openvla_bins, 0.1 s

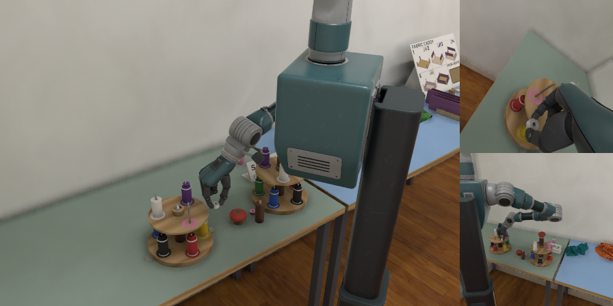R -40 143 1213, 1 87 49, -88 23 -40, 7, tips 15 31 124, 15 60 126, 6 45 65, -10 41 58, -21 41 52. Base. Camera 885, -1 -87 -50

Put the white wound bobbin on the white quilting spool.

115 115 127 128 128 128 0 128 128 128 128 128 128 128 128 129 128 128 129 128 128 128 128 128 128
